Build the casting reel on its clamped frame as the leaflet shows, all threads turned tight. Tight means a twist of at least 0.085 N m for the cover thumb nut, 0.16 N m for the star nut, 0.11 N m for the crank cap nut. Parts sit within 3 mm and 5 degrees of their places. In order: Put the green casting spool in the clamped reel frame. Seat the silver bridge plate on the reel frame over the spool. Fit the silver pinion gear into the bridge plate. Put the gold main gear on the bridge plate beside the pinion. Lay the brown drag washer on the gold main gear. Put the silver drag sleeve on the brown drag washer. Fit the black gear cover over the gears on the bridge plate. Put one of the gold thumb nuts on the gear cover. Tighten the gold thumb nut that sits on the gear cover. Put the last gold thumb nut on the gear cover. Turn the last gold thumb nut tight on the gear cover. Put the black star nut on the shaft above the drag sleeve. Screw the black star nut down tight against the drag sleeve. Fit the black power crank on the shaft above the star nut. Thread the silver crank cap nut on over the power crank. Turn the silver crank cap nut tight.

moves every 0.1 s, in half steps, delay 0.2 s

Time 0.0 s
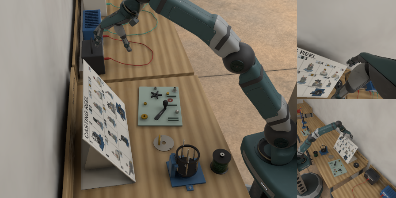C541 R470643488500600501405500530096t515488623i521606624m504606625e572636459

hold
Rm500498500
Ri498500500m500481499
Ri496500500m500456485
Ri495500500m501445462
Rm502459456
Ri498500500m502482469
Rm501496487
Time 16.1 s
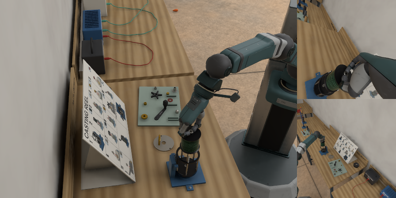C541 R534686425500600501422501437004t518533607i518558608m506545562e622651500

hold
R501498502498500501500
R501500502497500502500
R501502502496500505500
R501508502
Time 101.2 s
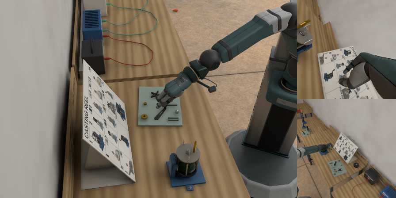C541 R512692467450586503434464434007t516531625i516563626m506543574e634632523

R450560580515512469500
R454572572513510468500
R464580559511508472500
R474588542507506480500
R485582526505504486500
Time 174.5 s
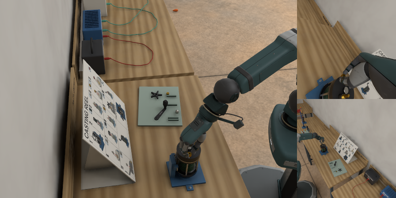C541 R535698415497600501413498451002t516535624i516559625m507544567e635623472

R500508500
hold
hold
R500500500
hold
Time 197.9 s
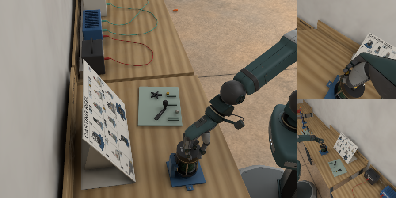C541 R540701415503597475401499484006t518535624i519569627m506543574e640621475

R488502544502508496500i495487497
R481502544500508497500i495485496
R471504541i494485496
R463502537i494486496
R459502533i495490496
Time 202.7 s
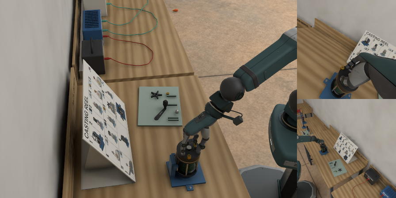C541 R540701420503597475401500487014t516537623i516589627m506543569e641621476

R495502504500502500500m500501498
R491502504m500501498
R487502502
R480502497
R474502492
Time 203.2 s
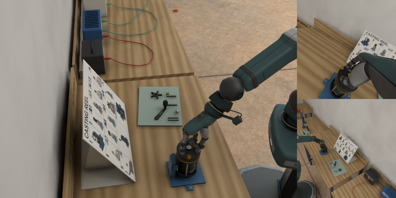C541 R539701421503597475401500488014t516537622i516589627m506544565e641621476

R471502484
R473498480
R475498479
R477500475500498500500
R479502471
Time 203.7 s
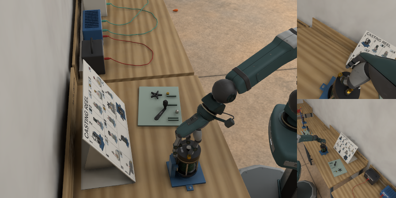C541 R533701418503597476401500488016t514536623i515589627m507544564e635622473

R484504472498496501500
R490504473
R495504476498498501500
R497506482
R496506485
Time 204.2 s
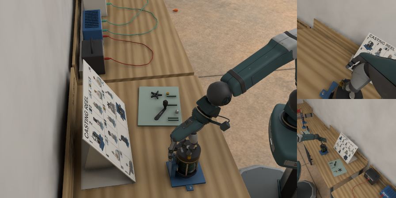C541 R529701413504597476401501485028t498524623i515589627m507544564e630624471

R496506488498500501500
hold
hold
hold
hold
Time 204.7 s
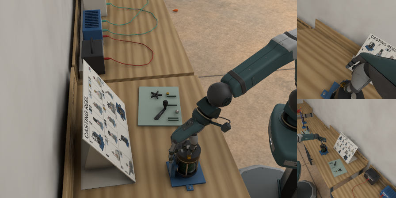C541 R530701412505597477401501484027t494524622i515589627m507544564e630624470

R493506490
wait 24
R500506487
R505506486498500501500
R503506488
hold
hold
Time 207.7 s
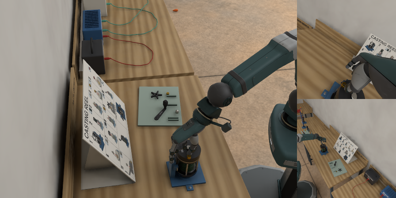C541 R530701412505597476401501484027t494525621i515589627m507544564e631624470

R499506488
R504506489
R510506490498500501500
Rt522510502
hold
hold
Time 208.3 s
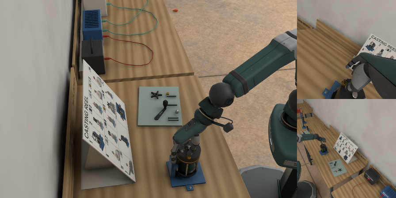C541 R532701412505597477401501483022t493530621i515589627m507544564e632624471

R506504491
R510504493
R510506493
hold
hold
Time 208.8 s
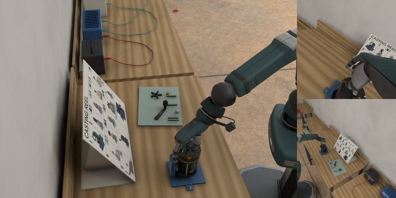C541 R533701412504597476402500483018t494534620i515589627m507544564e633623471

R496504495
R500498503
R500498503
R498500501t501495502i500497499m500499510
R502500503t500494502i500495499
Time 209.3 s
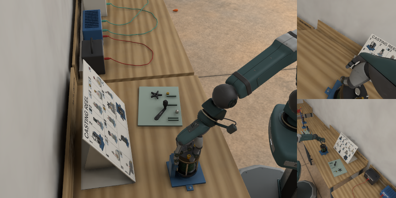C541 R534701411504597476401500483014t515537623i515589627m507544564e633623471

R509498508t500495501i500495499
R510498507i500492499
Ri500490500
Ri500488500
Ri500488500
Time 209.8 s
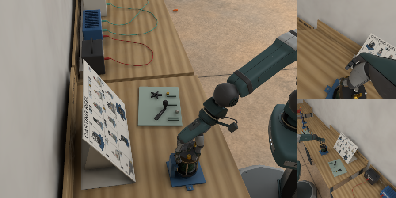C541 R535701412504597476401500483015t515532624i515580625m507543574e635623472

Ri500487500
Rt500504499i500497499m500500499
Rt500501500i500495500m499500500
R499500508500502500500t500502499i500496499
R497498520500504500500t501504499i501492499m500500497
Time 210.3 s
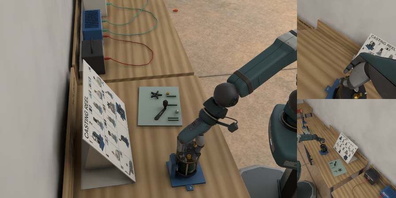C541 R535701412504597476401500483007t515532624i515565626m507543574e635623472

R497496520500504500500t500501500i500498499m500500501
Rt500504499i500497499m500500499
Rt499497501i499502501m500500502
R500500503t498496501i499502501
Ri499503501
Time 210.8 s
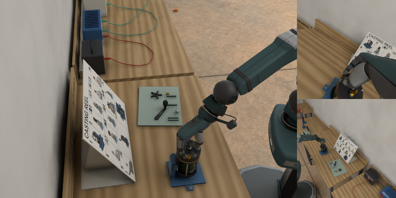C541 R534701415504597476401500485002t516535624i516560624m506543573e635622473

Rt499498500i500501500
Rt501500500
Rt501501500i500499500
hold
R502500489
R504500472500496500500
R509502468506486501500
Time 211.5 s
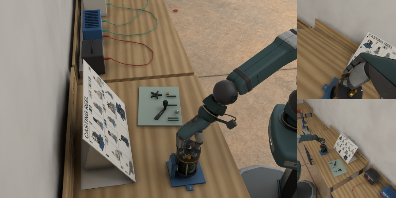C541 R534701415504597476401500485006t515532625i515562626m506543574e635622473

R513502480515476504500
R518502494519470506500
R521502502520470507500
R519502506520470507500
R516500508519470509500
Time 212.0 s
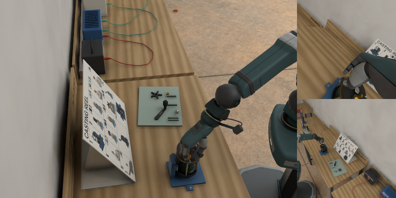C541 R538701411504599487406500467006t515532625i515562626m506543574e635623471

R510500507515478506500
R505500506
R499500506
hold
hold
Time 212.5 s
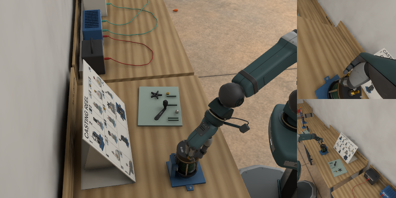C541 R540702413500600500413500450006t515532625i515562626m506543574e637622472

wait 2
R496500505500502500500
R494500509
R496500508500502500500
Rt498500500
hold
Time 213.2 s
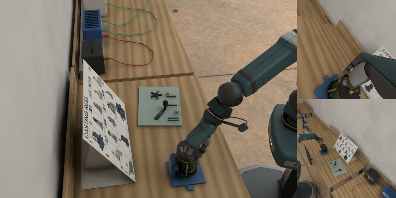C541 R540702415500600500413500452006t517532625i515561626m506543574e637622473

hold
R496500508500502500500t497500500
R496500511t496500499
hold
Rt495500499i499501499
Rt494500499
hold
R494498509t493501500
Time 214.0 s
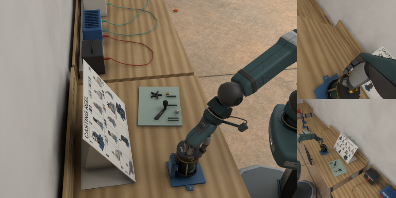C541 R539702415500600500412500452006t518531624i516562625m506543574e637622473

hold
Ri498501501
R494500512498502501500t492501500
R492500513
R491500514500502500500t491501499
Ri498501500
Ri497502500
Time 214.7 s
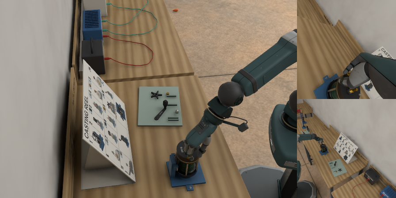C541 R539702415500600500412500453006t517532625i516561625m506543574e637622473

R494500515t490502498
hold
hold
R490498513504500492500t490502499
R490498510508500484500
R488498511511502482500
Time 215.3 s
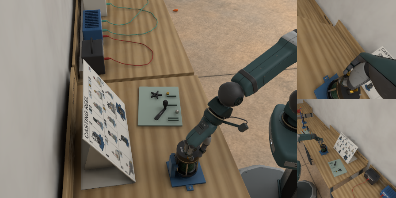C541 R540702415500600500412500453006t516531624i515561625m506543574e637622473

R490498513510502483500t503500500i497503500
R491498514506502488500t507499501
Rt507499501i497504501
hold
hold
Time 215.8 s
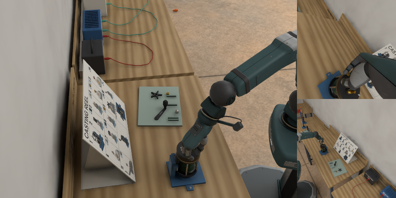C541 R539701415514599507413516453005t511532624i516561625m506543574e631624469

hold
R490502517
R489502518
Ri497504500
hold
Ri497505500
hold
Ri496506501
hold
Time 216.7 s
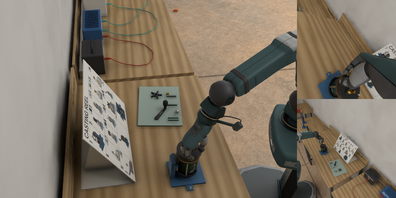C541 R539701415514599508413516453005t515532624i516561625m506543574e631624469

hold
R490502520500504500500
R488502521
hold
Ri496506501
hold
hold
R488502524i495507500
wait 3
Ri495507501
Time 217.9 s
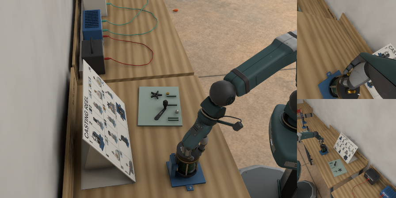C541 R539701415514599508413516453006t515532624i516561625m506543574e631624470

hold
hold
R486502525
R485502526500506500500i494507501
hold
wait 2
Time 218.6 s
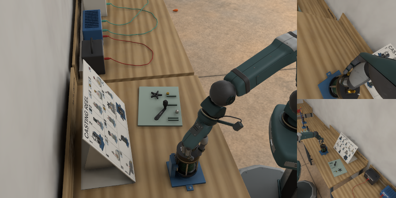C541 R539701415514599507413516454006t515532624i516562625m506543574e631624470

R482502526
R481502524
hold
Ri493509501
R485500526500504500500
Ri493510501
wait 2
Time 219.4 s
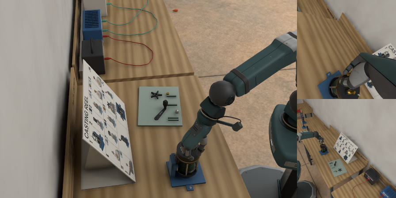C541 R539701415514599507413516454005t515532624i516560625m506543574e630624469

R481500524i493511501
R478500524
hold
Ri492513501
R482500526i492514501
Ri492515501
Ri491516501
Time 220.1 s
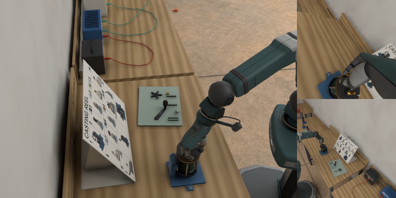C541 R539701414514599507413516454004t515532624i516558625m506543574e630625469

Ri491517501
hold
R481500524i491517501
R478500524i491518501
hold
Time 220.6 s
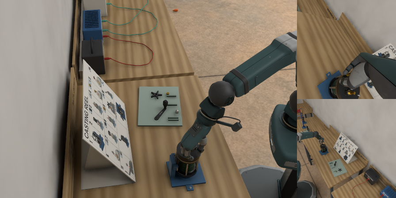C541 R539701414514599507413516454004t515532624i516559625m506544574e630625469

Ri490520502
hold
Ri490521502
Ri490522501
hold
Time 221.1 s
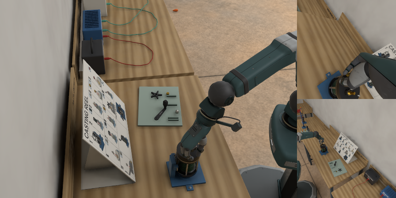C541 R538701414514599507413516454004t515532624i516558625m506543574e630625469

R478500524i489523501
Ri489524501
R475500523
R474500522i489525501
Ri489526502
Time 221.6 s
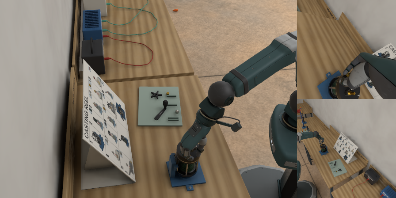C541 R538701414514599507413516454004t515532624i516558624m506544574e629625469

Ri488528502
R477498522
Ri488530501
Ri488531500
hold
Ri487532500
R473498520i487533500
